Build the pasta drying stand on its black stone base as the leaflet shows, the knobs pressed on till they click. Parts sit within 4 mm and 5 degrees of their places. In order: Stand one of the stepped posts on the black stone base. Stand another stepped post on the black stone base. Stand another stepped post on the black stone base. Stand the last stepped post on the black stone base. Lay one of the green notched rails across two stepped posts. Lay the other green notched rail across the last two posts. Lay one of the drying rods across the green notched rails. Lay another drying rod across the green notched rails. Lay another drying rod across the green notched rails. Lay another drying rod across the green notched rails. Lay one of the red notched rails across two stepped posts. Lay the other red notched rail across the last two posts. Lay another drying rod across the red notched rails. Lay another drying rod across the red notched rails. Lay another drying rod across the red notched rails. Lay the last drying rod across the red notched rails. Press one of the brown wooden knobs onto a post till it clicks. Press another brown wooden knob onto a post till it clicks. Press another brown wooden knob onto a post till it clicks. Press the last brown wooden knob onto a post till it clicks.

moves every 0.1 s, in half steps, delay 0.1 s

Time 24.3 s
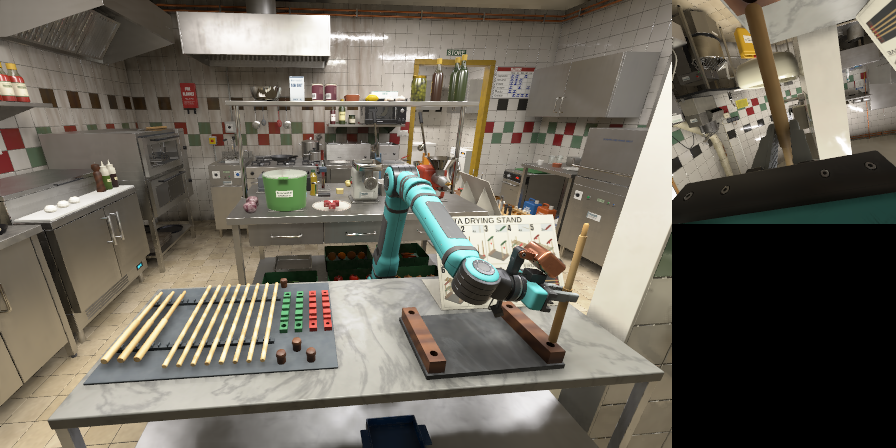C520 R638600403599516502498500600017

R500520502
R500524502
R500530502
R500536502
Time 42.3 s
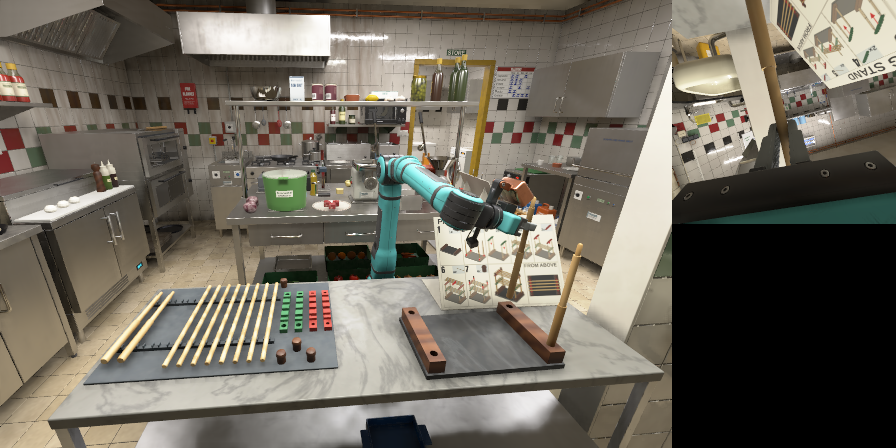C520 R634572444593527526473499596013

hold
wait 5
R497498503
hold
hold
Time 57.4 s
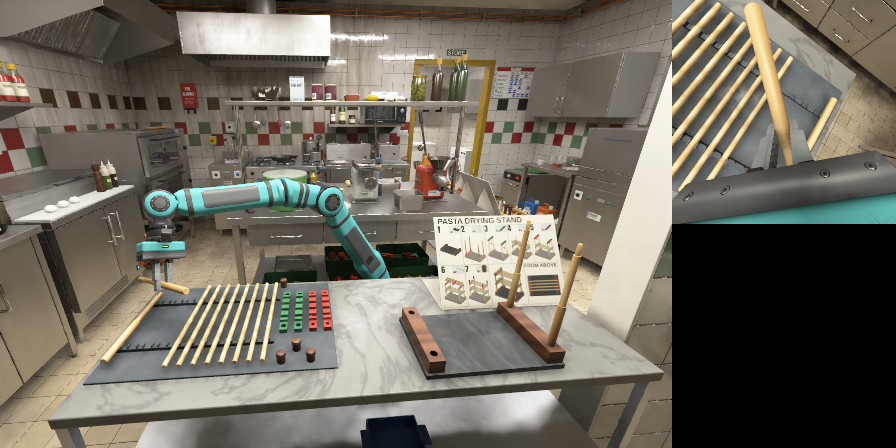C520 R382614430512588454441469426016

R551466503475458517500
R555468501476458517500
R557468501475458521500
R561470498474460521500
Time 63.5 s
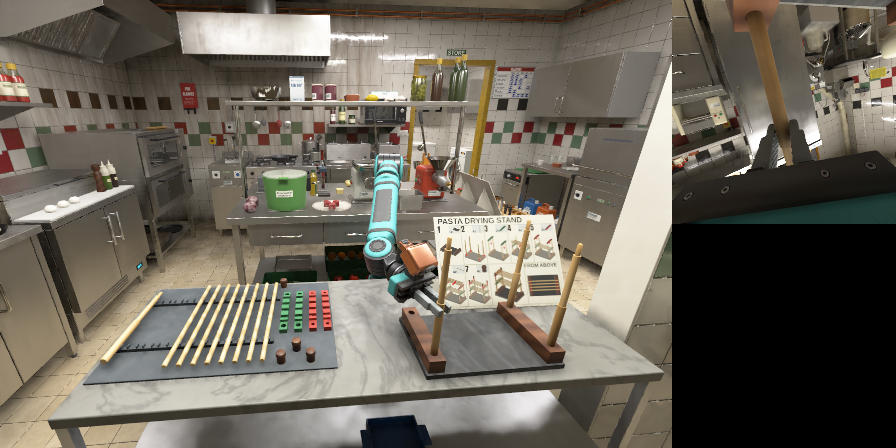C520 R561605391551516416585499552016

R501532503
R501524503
R501514503
hold
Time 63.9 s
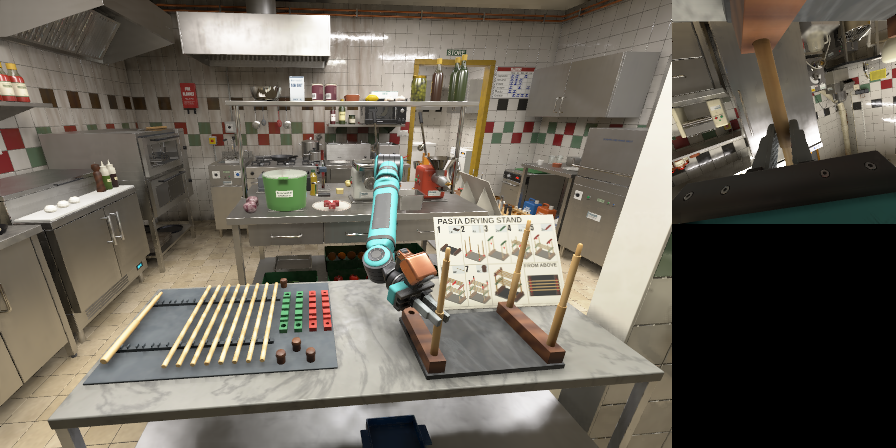C520 R561610391551516416585499552016

hold
hold
R501500503500500500510
hold
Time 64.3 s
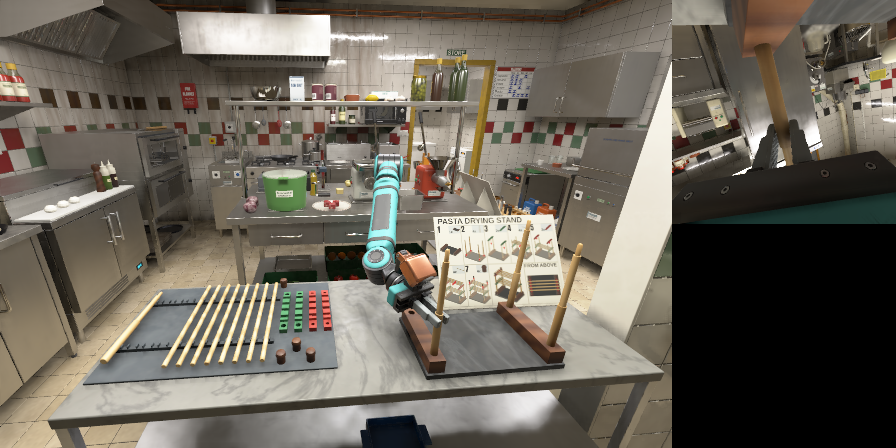C520 R561611391551516416585499552017

hold
R502496504
hold
hold
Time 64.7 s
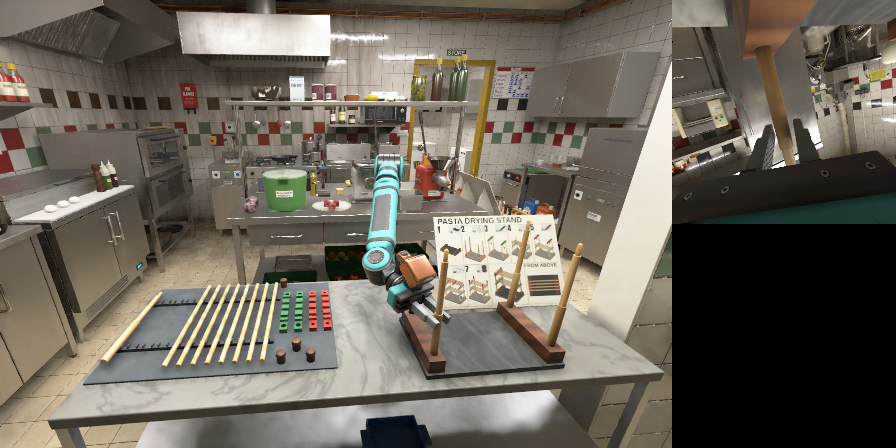C520 R561611391551516416585499552026

hold
hold
R493496515
R482498529
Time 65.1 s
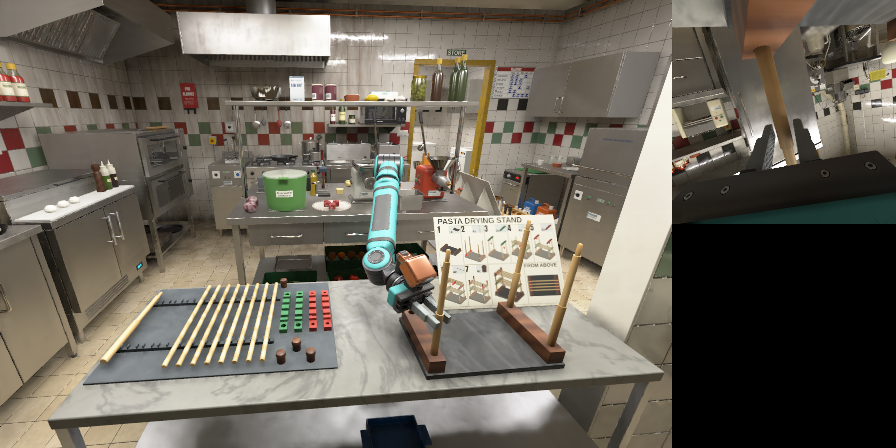C520 R561611391551516416585499552026

R462498547504502498500
R444500557509502494500
R425502555516504489500
R412504545522506483500
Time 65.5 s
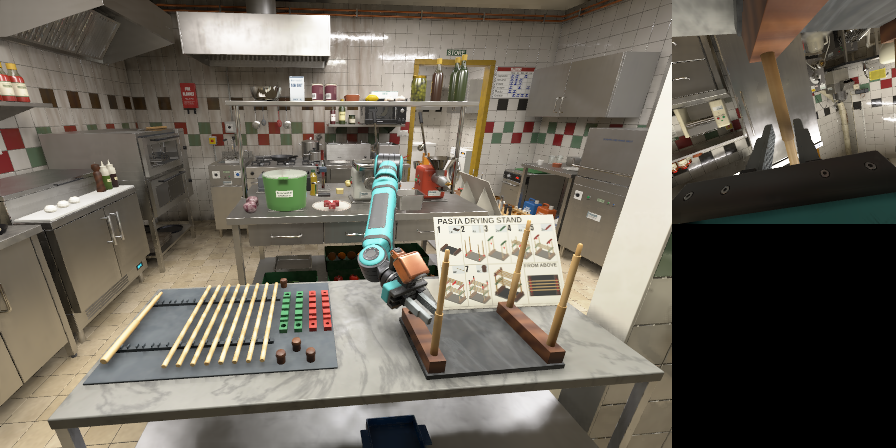C520 R557611397551517416586498551026

R404504536527508479500
R400506529528508475500
R397508527531510474500
R396508527531510473500
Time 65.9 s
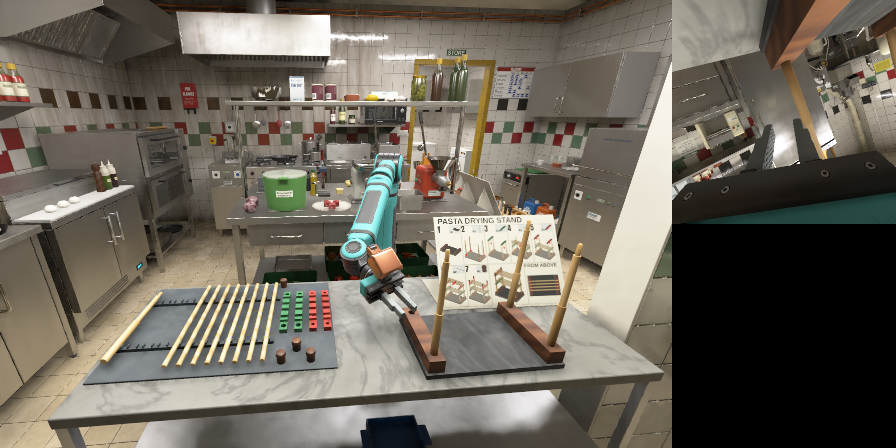C520 R541613403550523417586480547026

R396508526532512474500
R394508527533514474500
R392508526533514473500
R390508525534516473500
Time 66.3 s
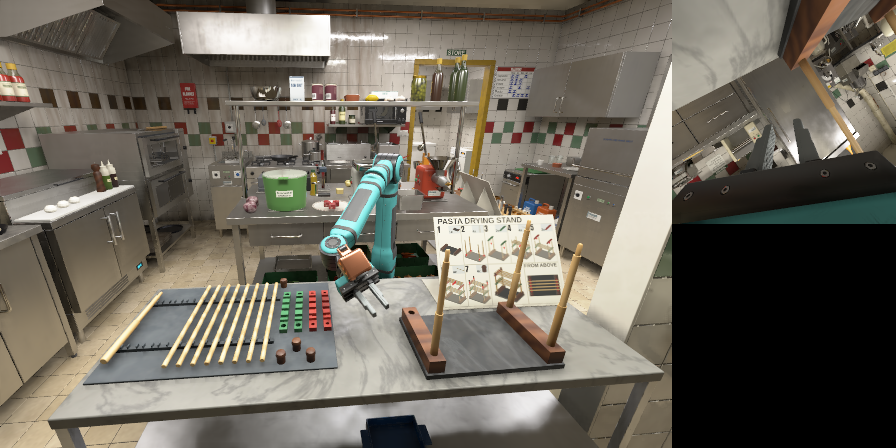C520 R524614407549530418584460536026

R389508524533516472500
R387508524533518474500
R387508524534520473500
R385508526535520472500
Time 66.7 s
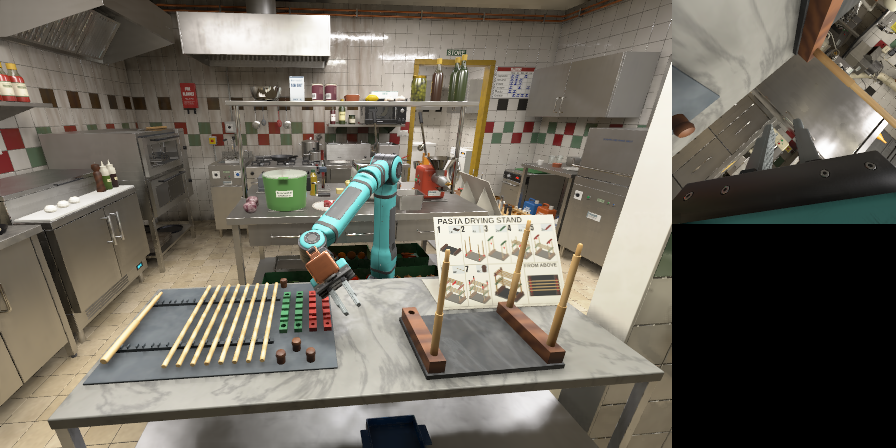C520 R507616411547537420580443520026

R384508525535522473500
R383508523535522473500
R383508524535524473500
R383510524535524473500
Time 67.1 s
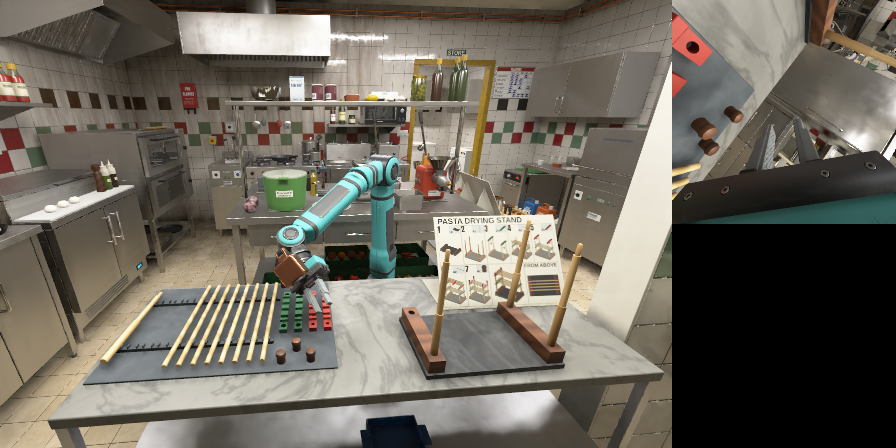C520 R491617414545544422572431502026

R383510523535526472500
R382510524535526473500
R382508523535528473500
R381508523535530473500
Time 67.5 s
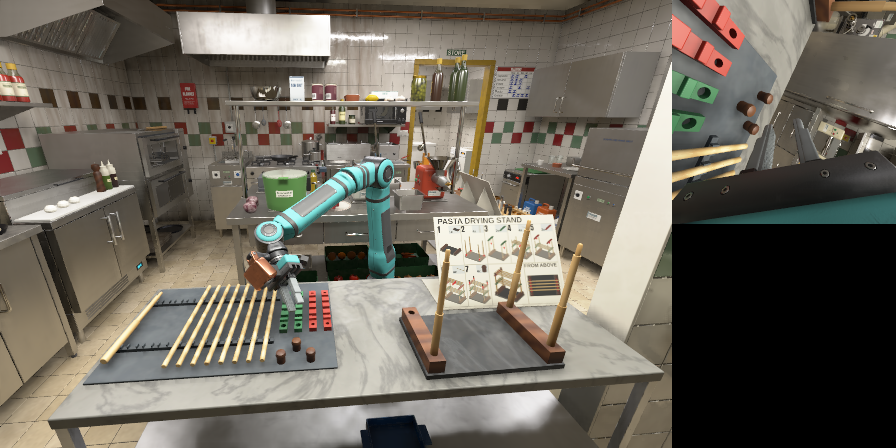C520 R471620417541553426558422477026

R383510523535530475500
R384510522534532475500
R385510522533532477500
R387510519533534476500
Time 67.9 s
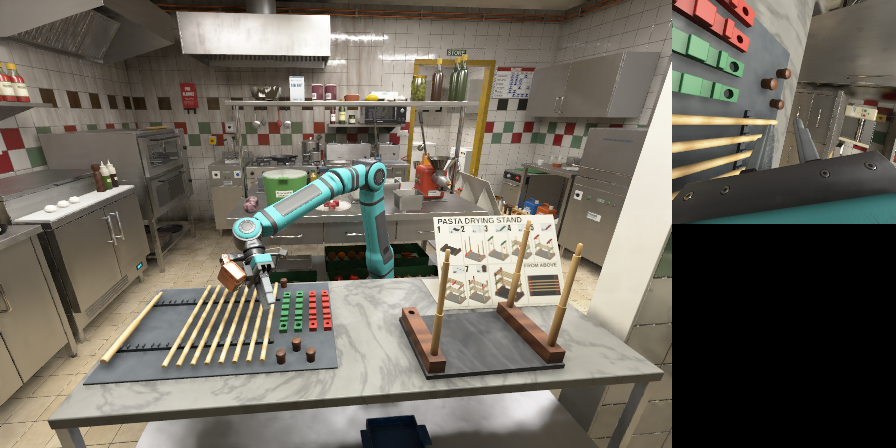C520 R454621420538560430544421457026

R389508521533534478500
R390510520533534478500
R390508519530536479500
R393510517531536480500
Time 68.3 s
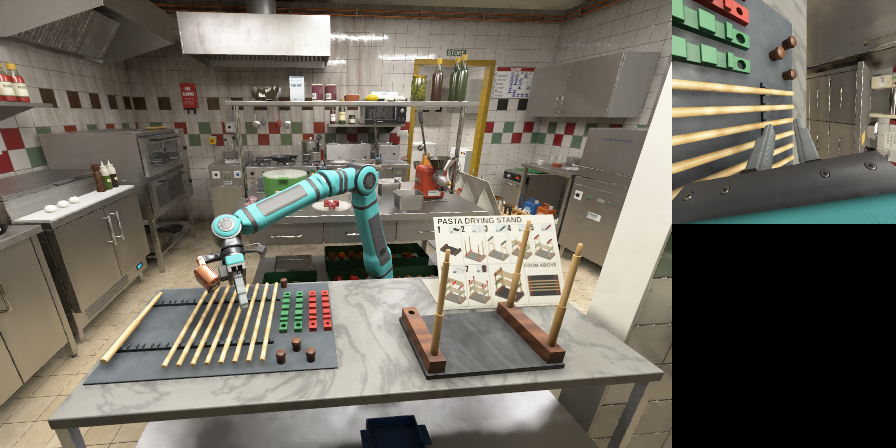C520 R435623423534568435522427435026

R394510516530538482500
R397508517530538481500
R400508515528540481500
R401508515529540483500
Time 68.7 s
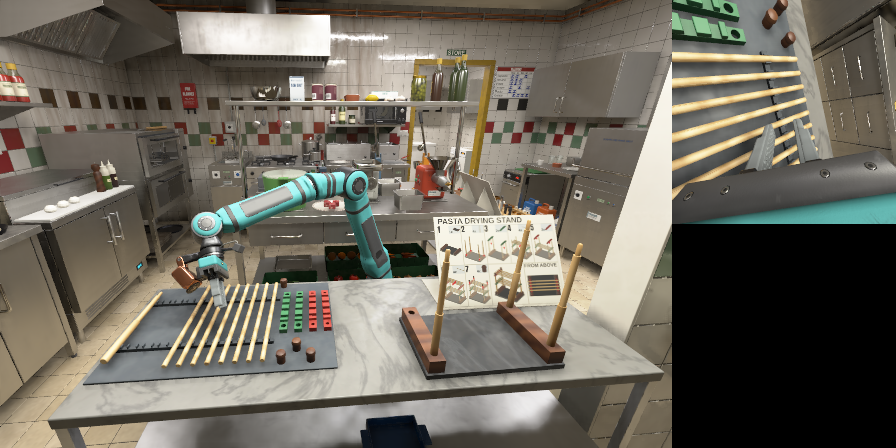C520 R420625425530574440503437423026

R402510514527540483500
R407510513528540485500
R409510512528542485500
R412510511528544487500
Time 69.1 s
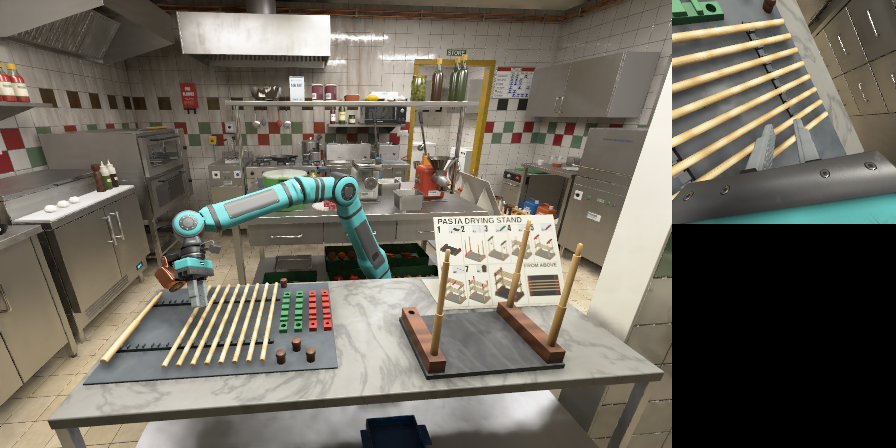C520 R403627427524581447477452416026

R415508509526544488500
R417508508524544489500
R421508505524544489500
R424508506524544490500
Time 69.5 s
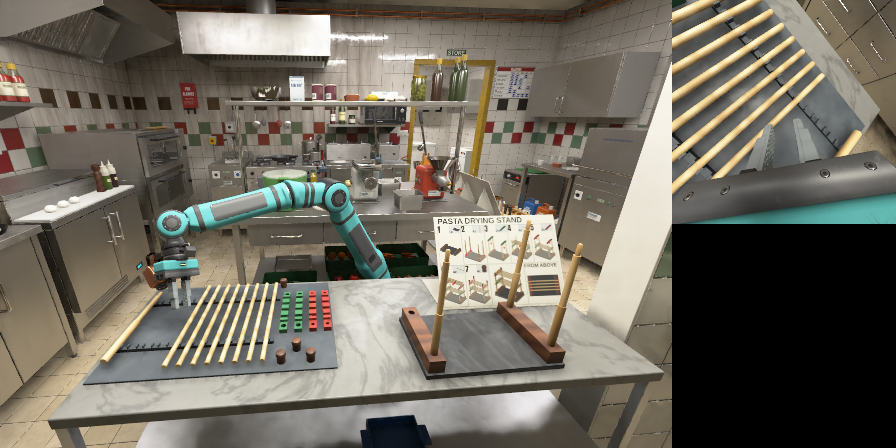C520 R390629428518587454454466418026

R428510504524546490500
R432508503522546490500
R434508503521546491500
R438508501520546493500
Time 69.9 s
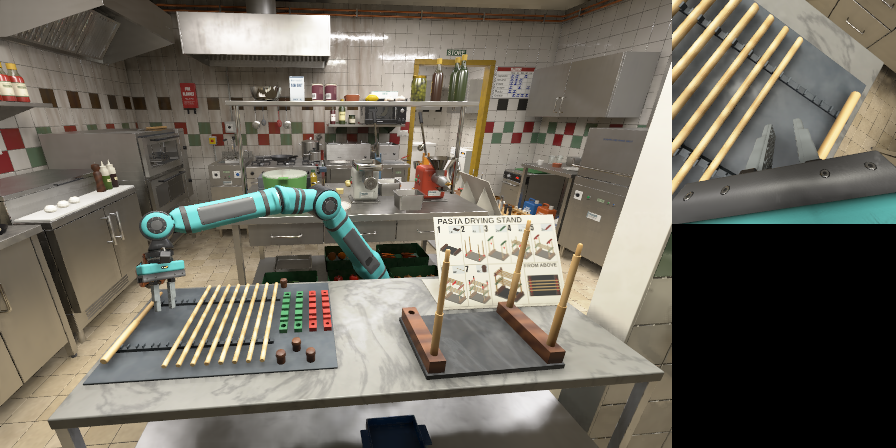C520 R378631429513591461433479428026

R441506502521548493500
R445506501519548493500
R448506502519550492500
R448506501517550493500
